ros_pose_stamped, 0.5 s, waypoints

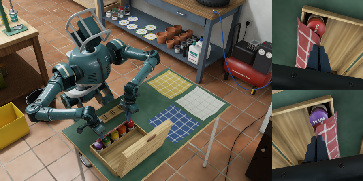R 472 -263 129, 8 22 -97, -100 1 -8, 2. L 473 -64 128, 8 -21 -98, 100 2 7, 2. Base. Camera 1345 -798 1333, -56 51 -65, 68 74 0
right_pose: {position: {x: 0.4719, y: -0.2630, z: 0.1292}, orientation: {x: -0.701, y: 0.704, z: 0.050, w: 0.107}}
right_gripper: {position: 0.0020}
left_pose: {position: {x: 0.4730, y: -0.0637, z: 0.1283}, orientation: {x: 0.698, y: 0.708, z: -0.047, w: 0.100}}
left_gripper: {position: 0.0023}
base: {forward: 0.0000, left: 0.0000, turn_left: 0.000}

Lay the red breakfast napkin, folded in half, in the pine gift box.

right_pose: {position: {x: 0.5637, y: -0.2652, z: 0.0620}, orientation: {x: -0.692, y: 0.706, z: 0.003, w: 0.150}}
right_gripper: {position: 0.0008}
left_pose: {position: {x: 0.5696, y: -0.0638, z: 0.0628}, orientation: {x: 0.691, y: 0.708, z: -0.003, w: 0.142}}
left_gripper: {position: 0.0061}
